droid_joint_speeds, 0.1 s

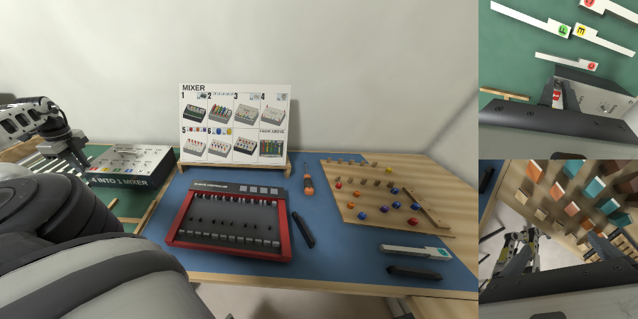R joints 35 100 -14 119 -72 104 -153, 294 -407 247, 0 0 -100, 0 -100 0, 110. L joints 92 113 -95 53 -88 87 70, 83 762 98, 0 0 -100, 77 64 0, 17. Torso joints 394. Base. Head 40 37. Camera 106 56 461, 61 51 -61, 64 -77 0

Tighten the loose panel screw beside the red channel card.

[0.04, 0.04, -0.07, 0.01, 0.01, -0.04, -0.02, 0.00, -0.09, 0.09, 0.00, 0.11, 0.08, -0.13, 2.19, 0.85, 0.004, 0.000, 0.000, 0.00, 0.00, 0.00]
